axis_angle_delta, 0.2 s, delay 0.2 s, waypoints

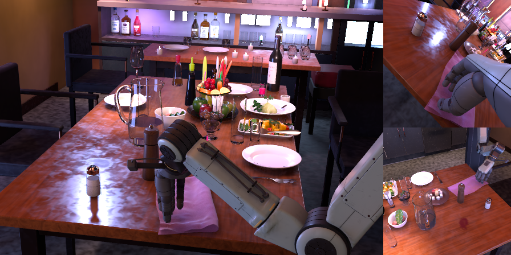R 637 105 44, -1 -2 -100, 77 -64 1, 31, tips 19 31 149, 28 81 150, 5 80 150, -16 81 146. Camera -129 836 639, 65 -68 -34, -72 -70 4

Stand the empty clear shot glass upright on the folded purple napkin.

position: 1.4 -4.0 2.0; rotation: 0.04 -0.02 1.00 13.0; thumb: 0.0 0.0 0.0; index: 0.0 0.0 0.0; middle: 0.0 0.0 0.0; ring: 0.0 0.1 0.0
